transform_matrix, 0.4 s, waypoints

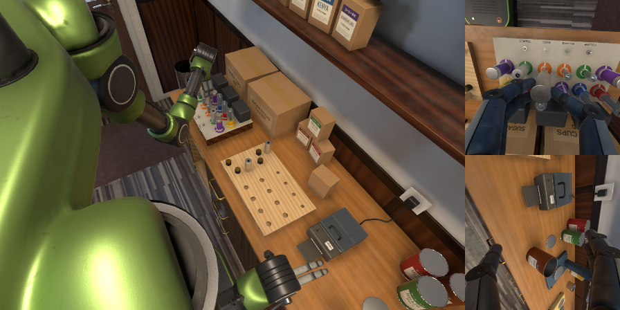R 362 -247 207, 68 -7 -73, 73 -8 68, 126, tips 0 -75 146, 12 74 147, -12 74 147. L 441 628 202, 0 -6 -100, 3 100 -6, 20, tips 0 19 144, 12 -19 146, -12 -18 146. Base. Camera 143 -291 996, 25 53 -81, 90 -44 -2
right matrix: 0.102 0.730 0.676 0.362 0.995 -0.075 -0.070 -0.247 0.000 0.679 -0.734 0.207; gripper: 0.126; thumb: 0.000 -0.075 0.146; index: 0.012 0.074 0.147; middle: -0.012 0.074 0.147
left matrix: -1.000 0.028 0.000 0.441 0.028 0.998 -0.058 0.628 -0.002 -0.058 -0.998 0.202; gripper: 0.020; thumb: 0.000 0.019 0.144; index: 0.012 -0.019 0.146; middle: -0.012 -0.018 0.146
base: 0.000 0.000 0.000

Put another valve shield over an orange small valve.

right matrix: 0.102 0.730 0.676 0.362 0.995 -0.076 -0.069 -0.247 0.001 0.679 -0.734 0.207
left matrix: -1.000 0.020 0.000 0.444 0.020 0.998 -0.059 0.627 -0.001 -0.059 -0.998 0.177; gripper: 0.005; thumb: 0.000 -0.008 0.131; index: 0.012 0.007 0.134; middle: -0.012 0.006 0.135
